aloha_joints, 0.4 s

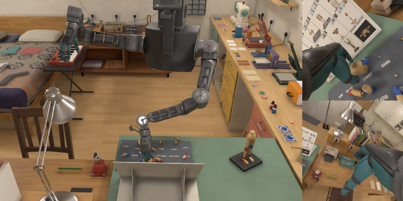R joints 107 79 -67 104 -93 94 -156, 478 -434 610, 0 0 -100, 100 0 0, 96, tips 15 -12 123, 21 106 124, 4 106 125, -13 107 122. L joints 53 4 -86 66 15 -84 80, 566 10 63, -5 26 -97, -97 -24 -1, 31, tips 15 -15 124, 15 -79 125, 6 -44 74, -10 -40 66. Torso joints 764. Base. Camera 1709 365 1186, -82 -24 -52, -28 96 0
[0.928, 0.077, -1.502, 1.151, 0.269, -1.467, 1.402, 0.33, 0.015, -0.015, 0.124, 0.015, -0.079, 0.125, 0.006, -0.044, 0.074, -0.010, -0.040, 0.066, 1.870, 1.381, -1.172, 1.807, -1.619, 1.642, -2.729, 1.00, 0.015, -0.012, 0.123, 0.021, 0.106, 0.124, 0.004, 0.106, 0.125, -0.013, 0.107, 0.122, 0.764, 0.000, 0.000, 0.000]

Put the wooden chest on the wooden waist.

[0.919, 0.056, -1.503, 1.108, 0.263, -1.429, 1.401, 0.33, 0.015, -0.015, 0.124, 0.015, -0.080, 0.125, 0.006, -0.044, 0.074, -0.010, -0.040, 0.066, 1.870, 1.381, -1.172, 1.807, -1.619, 1.642, -2.729, 1.00, 0.015, -0.012, 0.123, 0.021, 0.106, 0.124, 0.004, 0.106, 0.125, -0.013, 0.107, 0.122, 0.764, 0.000, 0.000, 0.000]
